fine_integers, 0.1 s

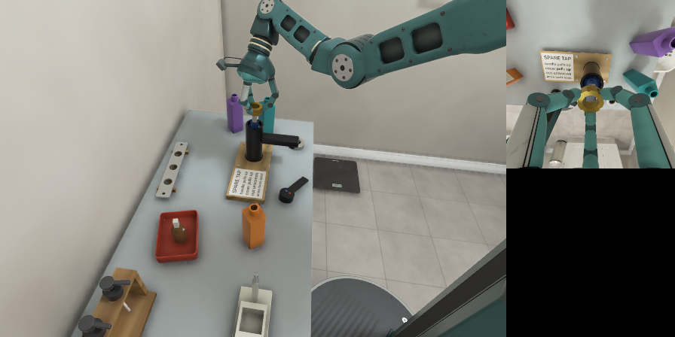R 590 -2 223, 0 0 -100, 16 -99 0, 34, tips 0 -25 151, 22 13 151, -22 13 151. Base. Camera 90 520 713, 48 -50 -72, -71 -71 1
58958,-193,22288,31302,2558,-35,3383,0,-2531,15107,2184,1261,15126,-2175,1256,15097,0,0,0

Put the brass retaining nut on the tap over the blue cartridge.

59255,-327,20479,31248,2623,-41,1929,0,143,13720,-1204,-732,12738,1107,-634,12820,1,0,0
